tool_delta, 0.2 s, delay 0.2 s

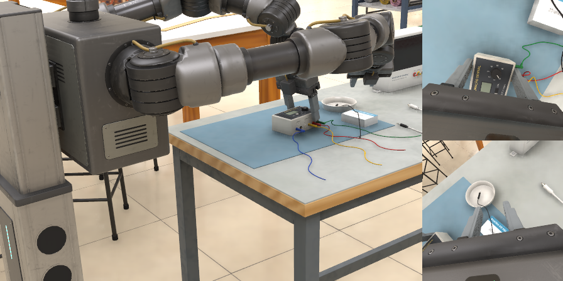R 385 457 1652, 1 63 77, 100 0 -2, 40. L 222 524 1610, 20 97 16, 65 0 -76, 75. Base. Camera 561, -2 34 94, 100 5 0

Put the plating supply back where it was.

R500500500 L500500494500500500519 B500500500
